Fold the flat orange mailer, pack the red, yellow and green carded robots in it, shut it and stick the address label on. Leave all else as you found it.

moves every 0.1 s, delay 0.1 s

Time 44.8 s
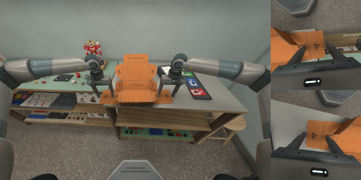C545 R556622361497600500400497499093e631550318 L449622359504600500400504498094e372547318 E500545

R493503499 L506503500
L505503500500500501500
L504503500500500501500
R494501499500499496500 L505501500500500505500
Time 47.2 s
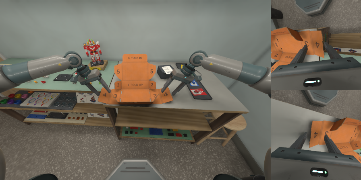C545 R559614361462592499408462499066e646555302 L446614359539592501408539498079e357553301 E500545

R493508500500500503486 L508508500500500498474
R484499499 L515499499
R483489499 L517490499500500500500
R485481498e492490511 L515481499e508490510
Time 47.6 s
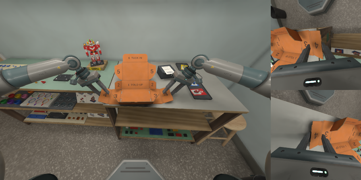C545 R556615360459591499409459499053e645557302 L449615359540591500409540498053e358554302 E500545

R487478498 L513478499
R491483499 L509483499
R495491499500500500460 L505490499500500500460
R498496500500500500460 L502496499500500500460
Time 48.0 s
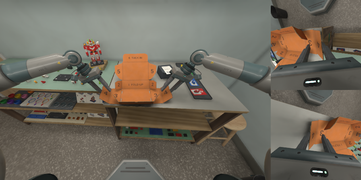C545 R552609360459591499409459499048e644553305 L452609359541591501409541498051e359550304 E500545

R500499499500500500460 L501498499500500500460
R500499499500500500483 L501499499500500500480
hold
hold
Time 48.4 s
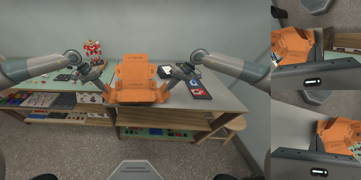C545 R552608360459591499409459499002e644553305 L452608359540592500409540498002e359550304 E500545

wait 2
R497494499 L501495499
R495488500500500500500 L501490500
R492481501500500499500 L504483502500500501500
R489477504500500498500 L508478504500500502500
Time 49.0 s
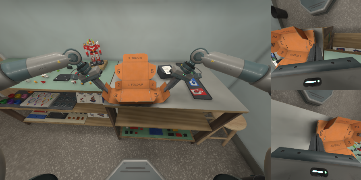C545 R552606360460592499408460498002e643552306 L452607359540592500408540498002e360549305 E500545

R485474508500500496500 L514475509500500504500
R482474512500500494500 L518474513500500506500
R478475516500501491500 L522476518500501510500
R475478519501501488500 L525478521501501512500
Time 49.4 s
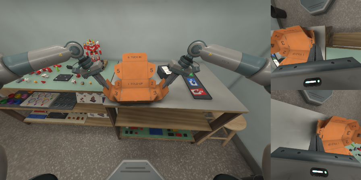C545 R547599363465594499406465499002e636546313 L456599362535594500406534498002e367543312 E500545

R472481521501501487500 L528481523501501514500
R471484521501501486500 L529484524501501514500e554473537
R471487521500501485500 L529487523500501515500
R471489520500501484500 L529490522501501516500
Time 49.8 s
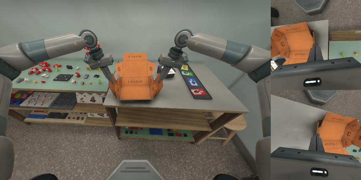C545 R540594369479598500402479499002e624540322 L464594369521598500402521499002e379537321 E500545

R473493517501500485500e444478528 L527494519501501515500
R476496514501500487500 L523496515501501513500
R484498509501500491500 L516498509501500508500
R493500505501500497500 L507500505501500502500
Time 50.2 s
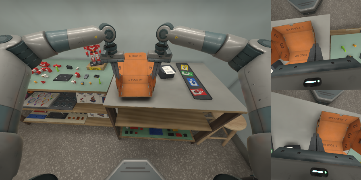C545 R531592376498600499400498500002e603532332 L473592376502600499400502500002e400529332 E500545

R508501502501500508500 L492501502501500492500
R522503500500500519500 L478503500501500482500
R535507499500500529500 L465508500500500472500
R541512499500500534500 L459513499500500466500
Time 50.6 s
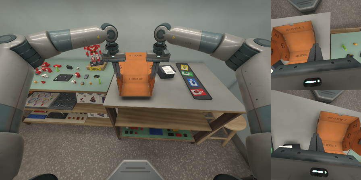C545 R534593377489599500401489499002e615537328 L470593377511599500401511500002e389534327 E500545

R540516499500501533500 L460517499500500466500
R533518499500501529500 L466519499500499471500
R523514499500501521500 L477516500500500479500
R514510499500500513534 L486511500500500487500
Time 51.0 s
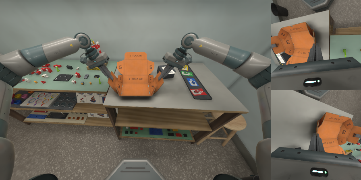C545 R546598377454589500411454500002e635552314 L458598377546589500411546500002e368550314 E500545

hold
R503502500500500502500
R501499499 L499499499500499499500
hold
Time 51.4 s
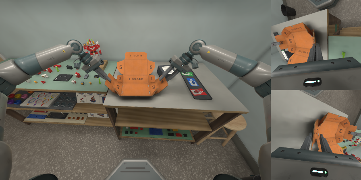C545 R549600377447585500415447500036e637555311 L455600377553585500415553500002e366552311 E500545

hold
hold
R495512500500500510496
R489524501500500518500
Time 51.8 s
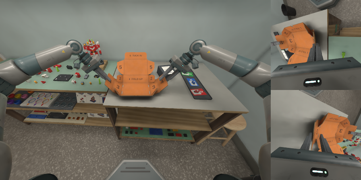C545 R549600377447585500415447500036e637555311 L455600377553585500415553500002e366552311 E500545

R482533501500500518500
R476532501e495526501
R473528500
R474524499
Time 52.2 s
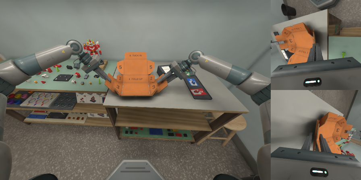C545 R542610378433574500426433500032e637565309 L455600377553585500415553499002e366552311 E500545

R481518499
R487511499
R491504499
R494499499500500500468
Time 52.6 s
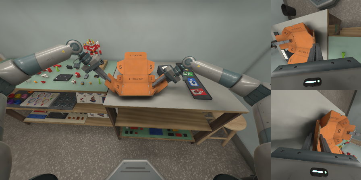C545 R537615378433574500426433500032e636567311 L455600377553585500415553499002e366552311 E500545

R496496499
hold
hold
R500499499500500499500 L500499499500500500528
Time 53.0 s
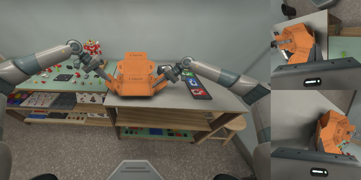C545 R535615378433574500426433500003e635567312 L455600377553585500415553499002e366552311 E500545

R498498499500500494500
R497497499500500487500 L498496499
R494496499500500477500 L486482500500501498500
R492495499500500469500e479477521 L477466504e496485496
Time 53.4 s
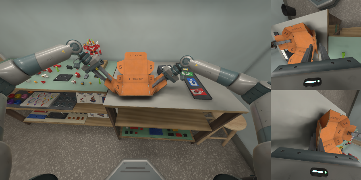C545 R534615378439579500421439500003e631563316 L455599377553585500415553499030e365552311 E500545

R490495499500500464500 L487458514498501507500
R490495500500500462500 L508463525497503517500
R491496501499500465500 L530483535501508520500
R494498501500500470500e443454531 L538506541507513516500
